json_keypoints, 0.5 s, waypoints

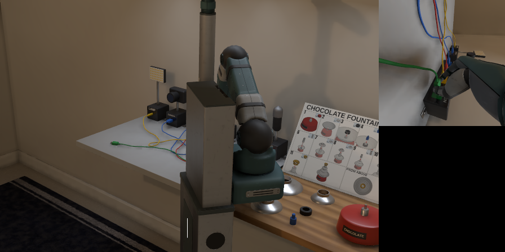R 110 644 40, 54 51 -67, -65 76 6, 7, tips 15 30 124, 16 59 125, 7 45 63. Base. Camera -492 -1430 946, 21 91 -37, 97 -22 1
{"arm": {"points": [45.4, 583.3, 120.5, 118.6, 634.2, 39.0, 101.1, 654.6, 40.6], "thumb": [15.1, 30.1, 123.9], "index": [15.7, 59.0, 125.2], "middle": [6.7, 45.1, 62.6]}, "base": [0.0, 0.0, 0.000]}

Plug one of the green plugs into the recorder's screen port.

{"arm": {"points": [54.2, 592.7, 121.6, 128.6, 643.2, 41.5, 115.4, 658.3, 41.2], "thumb": [16.8, 50.0, 117.0], "index": [18.7, 41.7, 118.7], "middle": [6.7, 45.1, 62.5]}, "base": [0.2, 0.0, 0.000]}
